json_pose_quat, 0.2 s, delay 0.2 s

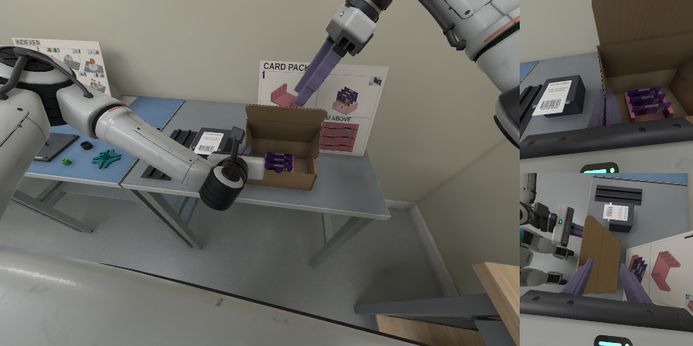R 576 3 275, -9 45 -89, 100 6 -8, 60. L 526 134 109, 88 7 -47, 8 -100 0, 2. Base. Camera 144 16 484, 62 13 -78, 20 -98 0
{"right": {"position": [0.576, 0.003, 0.275], "rotation": [0.196, -0.673, -0.700, -0.134], "gripper": 0.060}, "left": {"position": [0.526, 0.134, 0.109], "rotation": [0.020, -0.856, -0.036, -0.516], "gripper": 0.002}, "base": [0.000, 0.000, 0.000]}

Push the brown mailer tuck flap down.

{"right": {"position": [0.546, 0.014, 0.251], "rotation": [0.194, -0.668, -0.706, -0.132]}, "left": {"position": [0.526, 0.134, 0.108], "rotation": [0.019, -0.857, -0.036, -0.514], "gripper": 0.000}}
